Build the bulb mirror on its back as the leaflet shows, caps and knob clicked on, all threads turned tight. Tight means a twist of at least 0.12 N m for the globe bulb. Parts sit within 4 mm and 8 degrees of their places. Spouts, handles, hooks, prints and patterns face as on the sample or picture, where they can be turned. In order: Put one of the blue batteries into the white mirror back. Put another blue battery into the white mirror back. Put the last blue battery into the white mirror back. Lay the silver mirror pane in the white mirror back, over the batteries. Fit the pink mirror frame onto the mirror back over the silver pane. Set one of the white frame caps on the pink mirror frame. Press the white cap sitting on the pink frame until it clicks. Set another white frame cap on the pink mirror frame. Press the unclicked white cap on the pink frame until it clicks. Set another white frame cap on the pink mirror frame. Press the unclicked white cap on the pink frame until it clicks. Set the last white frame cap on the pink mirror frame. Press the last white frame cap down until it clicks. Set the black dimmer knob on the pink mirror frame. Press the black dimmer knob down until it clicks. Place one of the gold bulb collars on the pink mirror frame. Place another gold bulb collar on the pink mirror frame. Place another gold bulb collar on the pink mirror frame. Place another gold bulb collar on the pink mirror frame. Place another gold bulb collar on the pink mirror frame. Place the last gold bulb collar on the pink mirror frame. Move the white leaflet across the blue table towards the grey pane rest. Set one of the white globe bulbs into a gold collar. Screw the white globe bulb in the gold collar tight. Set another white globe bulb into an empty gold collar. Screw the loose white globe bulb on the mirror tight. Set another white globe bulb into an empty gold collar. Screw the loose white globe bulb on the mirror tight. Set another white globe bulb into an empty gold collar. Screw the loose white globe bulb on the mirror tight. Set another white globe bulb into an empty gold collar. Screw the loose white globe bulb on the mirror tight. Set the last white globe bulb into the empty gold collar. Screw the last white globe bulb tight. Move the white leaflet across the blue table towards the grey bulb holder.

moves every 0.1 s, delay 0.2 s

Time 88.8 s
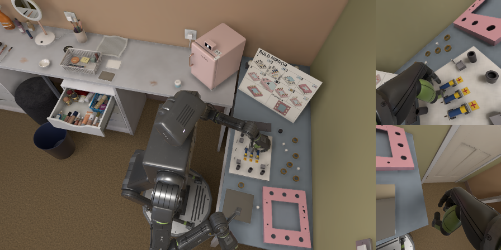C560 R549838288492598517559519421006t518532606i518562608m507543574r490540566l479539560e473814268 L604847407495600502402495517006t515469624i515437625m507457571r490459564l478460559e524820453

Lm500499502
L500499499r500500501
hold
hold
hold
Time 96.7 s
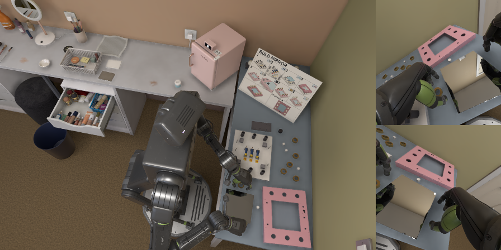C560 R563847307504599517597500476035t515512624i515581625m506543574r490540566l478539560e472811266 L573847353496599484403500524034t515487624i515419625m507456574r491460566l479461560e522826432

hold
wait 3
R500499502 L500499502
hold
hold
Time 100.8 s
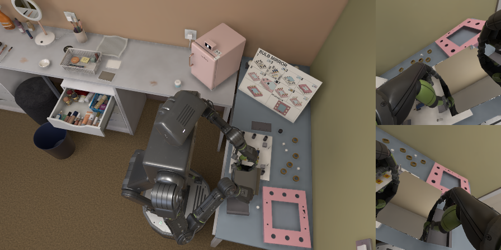C560 R575839344504599517597500477035t514512624i515580625m506543574r490540566l478539560e497825293 L584841385496598483403500523035t514487625i515419626m507456574r491460566l479461560e523818459

R516498545i502499500e527497531 L513499536i501500500
R516498545e524496536 L513499536499500501500
R517497546e524493535 L513498536
R516497545e530488526 L513499535499500500500
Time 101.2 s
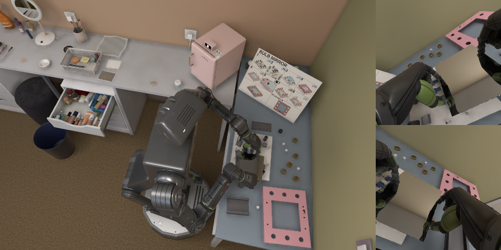C560 R582840362504599516598500478035t515512624i515580625m506543574r490540566l478539560e509824305 L591841403496599483403500522035t515487625i515419626m507456574r491460566l479461560e521809473

R515497543501499499500t509502500e535483518 L513499533
R514499539i502500501e533481514 L512500529
R510505530502499500500t509502501e525484510 L508506521t508499500
R506510520502499500500e516489504 L503512511t508499499
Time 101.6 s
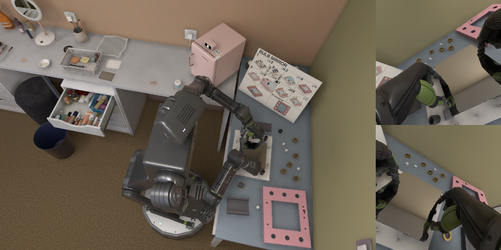C560 R589840379504599516598500478034t515513624i515580625m506543574r490540566l478539560e521820315 L597841420496598483402500522035t515487625i515419625m507456574r491460566l479461560e519798484

R502513512e511493499 L499514502
R499512507i501499500e509494496 L498513497i502501500
R499510505e507495496 L497511494t508500500
R499507504i501499499e505495498 L497508494
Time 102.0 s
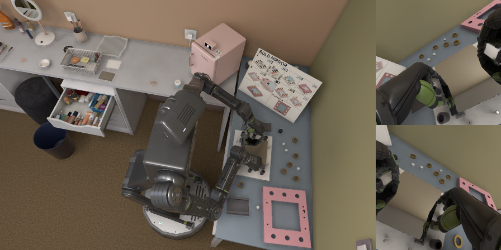C560 R591845385503599516598500479034t515513625i516581626m506543574r490540566l478539560e529814316 L600846426496598483402500522034t515487624i515419625m507456574r491460566l479461560e517795487

R499503504t508501499e505495499 L496504494
Re506496500
R499498504 Lt508500501
L497499495
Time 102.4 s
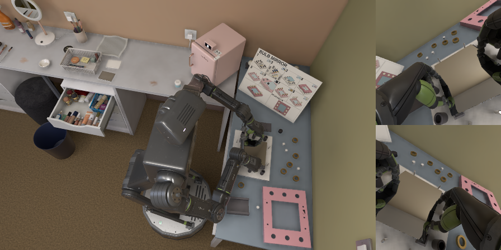C560 R591849385503599516598500479034t515513624i515581625m506543574r490540566l478539560e531812314 L600850426497598483402500522034t515487624i515419625m507456574r491460566l479461560e517797486

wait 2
Lt508500500
Ri501500501 L497498494i501501500
hold
R498499502503500499500t508502501 L496498492501499500500
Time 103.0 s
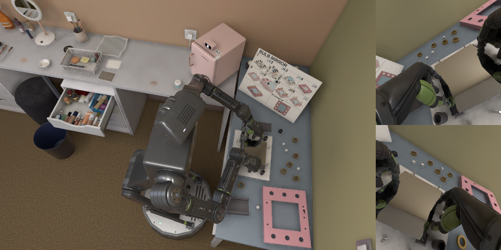C560 R591849385503599516598500479034t515513624i515580625m506543574r490540566l478539560e532812313 L600850426496598483402500522034t515487625i515419625m507456574r491460566l479461560e516797486

R497500500504500498500i501499500 L495498490502499499500
R497501501 L495499490i501500500
R498501502t508501500 L496500492t507500500
R499501504 L497502494
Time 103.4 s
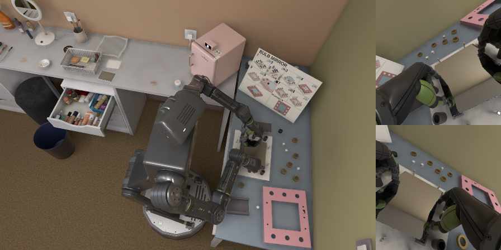C560 R591850384504598518598500479034t515513625i515581626m506543574r490540566l478539560e531813312 L599850426497599485402500521035t515487624i515420625m507456574r491460566l479461560e516798485

R499501505 L497503495
R499500505
hold
L497499494
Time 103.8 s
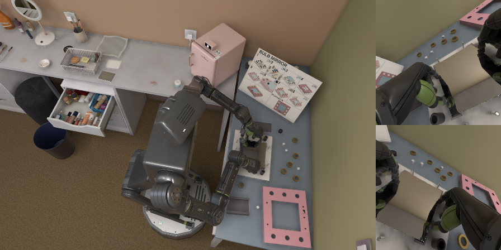C560 R591851384504598519598500479034t515513625i515581626m506543574r490540566l478539560e530814311 L599851425497599485402501521035t515488624i515420625m507456574r491460566l479461560e516799484

Lt507499500
Lt508499500
hold
R499498504t509499500i501501500 L497498495t508501501i502498501
R499498502 L499499498
R499499500i501501500 L500500502t508501500
R499499498i501502500 L500500503t507501500i501498500
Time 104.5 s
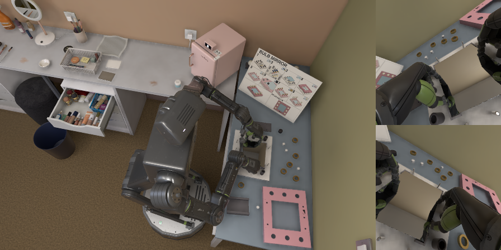C560 R591851384505598519598499479035t515513625i515581625m506543574r490540566l478539560e530814311 L599851425498599485402501521035t515487624i515419625m507456574r491460566l479461560e516799484

R498499497t506499500 L499500504
R498499496i499501500 L500499504t504501500i499500500m499500501
R498498495t502499500i499500500 L500499504
R498495496 L500496503t500501499m500501502
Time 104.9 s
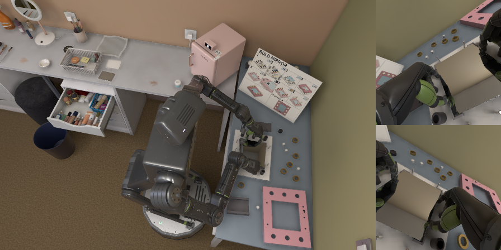C560 R591851383505598520598499480036t519512625i516583625m506543574r490540566l478539560e529814310 L600851427498599485402501521037t519488625i517417626m507456573r491460566l479461560e516798485

R499491497t497500500 L499492502t498501499
R499486498t495500500 L499486500t495500500
R499482499t494500500e507494499 L499482500t495499500i499500499m500499499
R499482500 L500481499t496499500
